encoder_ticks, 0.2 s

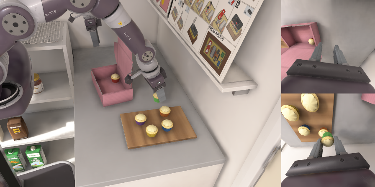R joints 3 43 17 84 2 17 -5, 592 -215 110, 35 -1 -94, 0 100 -1, 39. L joints 12 23 22 102 26 32 -51, 455 218 156, 10 -21 -97, 30 94 -17, 39. Torso joints 805. Base. Camera 223 -825 683, 33 71 -63, 92 -40 4
2084,2536,2236,2999,2076,2237,1987,39,2182,2313,2296,3205,2340,2416,1472,39,805,0,0,2048

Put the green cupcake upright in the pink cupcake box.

2059,2455,2275,3104,2041,2216,2044,38,2182,2312,2296,3205,2341,2415,1471,39,805,0,0,2048
